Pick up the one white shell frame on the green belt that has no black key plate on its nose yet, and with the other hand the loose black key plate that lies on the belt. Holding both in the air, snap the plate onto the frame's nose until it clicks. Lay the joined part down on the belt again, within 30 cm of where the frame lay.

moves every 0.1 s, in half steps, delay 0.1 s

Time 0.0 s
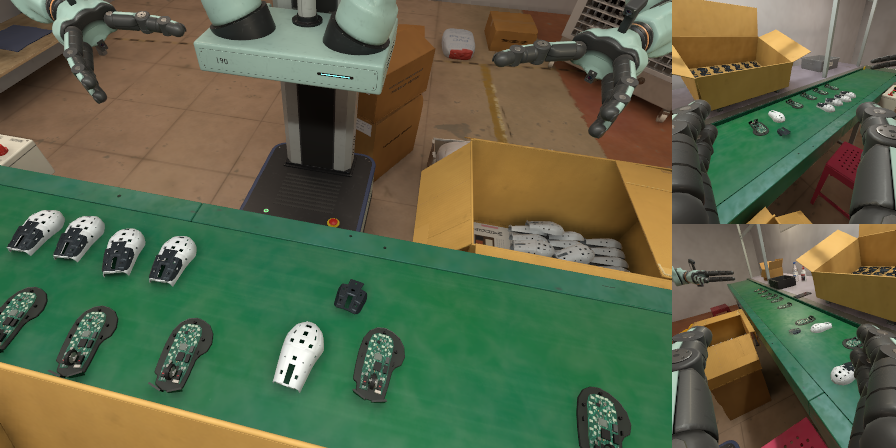C549 R414576414580514441439522424153t500408677i515590678m485590678e365489497 L584570384418511444444493582153t500592677i515409678m485409678e598499468

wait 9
R502500499
R506502492502498508500t500504500i500497500m500497500 L497504497501500498500t500496500i500504500m500504500
R514504483505494515500t500507500i500493500m500493500 L493510492503498495500t500493500i500508500m500508500
R523506472507490523500t500510500i500490500m500490500 L490514488504496493500t500490500i500510500m500510500
R529508466509488529500t500510500i500490500m500490500 L488516487506496492500t500489500i500510500m500510500
R533508463510488533500t500509500i500490500m500490500 L485520484507496489500t500491500i500510500m500510500
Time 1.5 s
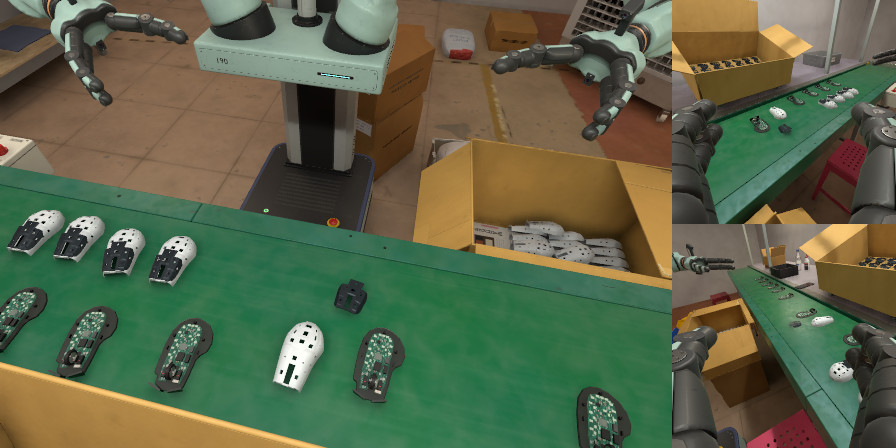C549 R416577411580521444440520422149t500414677i515585679m485585679e369486496 L583572383418514444443493582149t500587677i515416678m485416678e597498468

R534510460508488533500t500507500i500489500m500489500 L482524480507496489500t500493500i500511500m500511500
R535512458508488533500t500506499i500490499m500490499 L481524479509496487500t500494500i500511500m500511500
R539514455508490535500t500506499i500490499m500490499 L480526477509494487500t500494500i500511500m500511500
R543514449508492535500t500506500i500490500m500490500 L479526477508494485500t500494500i500511500m500511500
R548516446507494536500t500507500i500489500m500489500 L481526479510494484500t500493500i500511500m500511500
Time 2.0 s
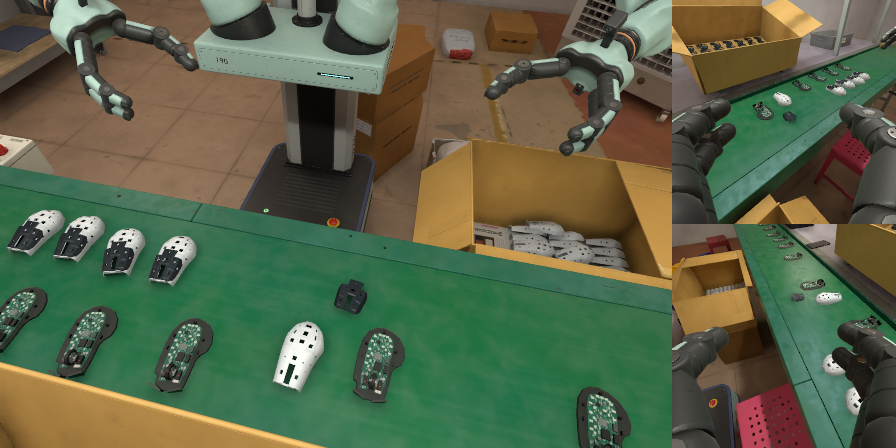C549 R425581401576548456446510416119t500427677i515568678m485568678e379483492 L578578378422526442439494579119t500573677i515432678m485432678e593496466

R553522440505498536500t500508500i500488500m500488500 L481526479510494484500t500492500i500511500m500511500
R558526436503502537500t500509500i500488500m500488500 L479526477509494487500t500491500i500511500m500511500
R565530432500504534500t500509500i500489500m500489500 L479526477509494487500t500491500i500512498m500512498
R568534429495508531500t500509500i500495500m500495500 L479528477510494484500t500491500i500512493m500512493
R568538429491516526500t500509500i500496500m500496500 L479526479510494484500t500491500i500512488m500512488
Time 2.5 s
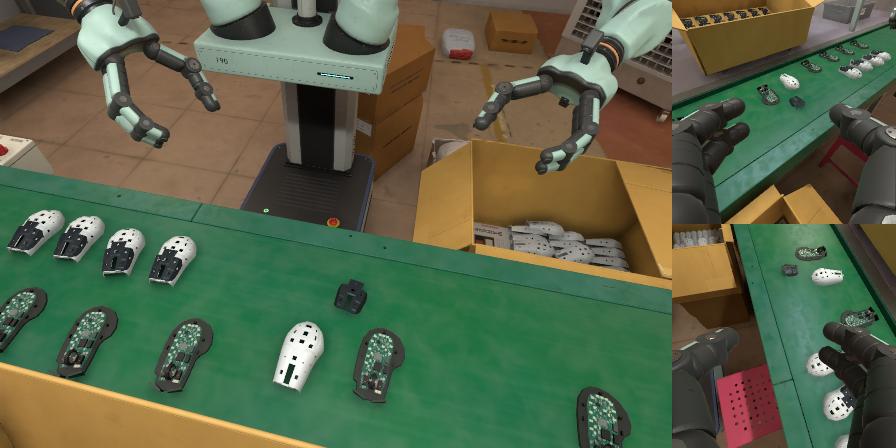C549 R441588383556574462448496415089t500439677i515550678m485550678e395482479 L572586371430540441434495575088t500561677i515450678m485450678e588493463

R567540432487520521500t500509500 L479526479508496485500t500491500i500510485m500510485
R563542437483524513500t500499500i500497500m500497500 L481524479509496487500t500491497i500503492m500503492
R557540441482526510500t500500499i500499500m500499500 L481524479509494487500t500490492i500502494m500502494
R553540446481526506500t500502500 L482522480507494488500t500490487
R551538449480524504500i500498500m500498500 L482522482507496488500t500490485
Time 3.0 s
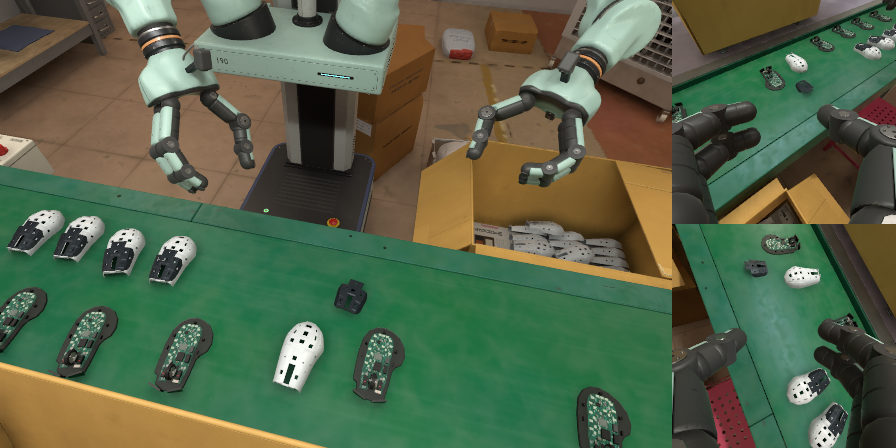C549 R457599365536576446436478426078t500446677i515546678m485546678e413488467 L567594365438553442430498572060t500546674i515464663m485464663e584492460

R549538448480526504500t500510499i500493499m500493499e504556444 L482522480509496487500t500493497i500503499m500503499
R554540444480528504500t500501500i500501500m500501500 L479524479509494487500t500504505i500500499m500500499
R563542439478528504500t500501500i500502500m500502500 L481526479509494487500t500502502
R563546437476528505500 L482526480509496487500t500498494i500499500m500499500
R562548435476530505500 L482522480507496488500t500494494i500503499m500503499
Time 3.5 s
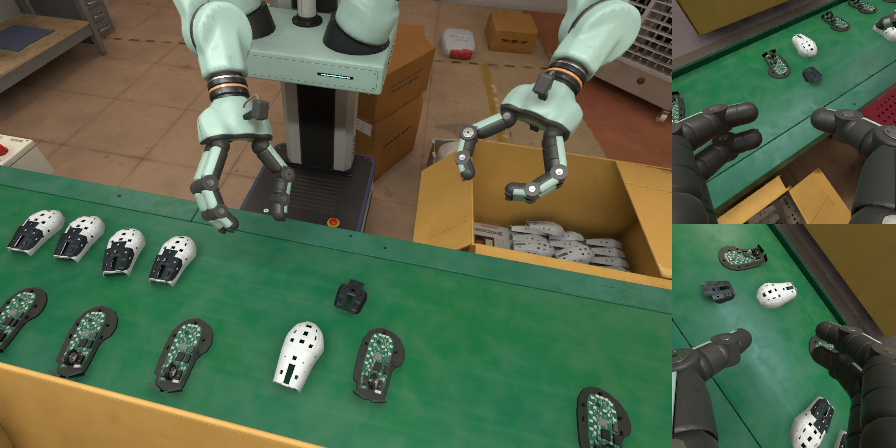C549 R472609349517566427422464448070t500452676i515545678m485545678e421502452 L563601360448564444427501569053t500540667i515465660m485465660e580491457

R561548438476530505500 L484520482507496489500t500498495i500500501m500500501
R561546440476528505500 L485518484505496490500
R554544442478526504500 L487516485506496492500
R549540448482524503500 L488512489504496493500i500499500m500499500
R540534459485520505500 L491510490504498493500
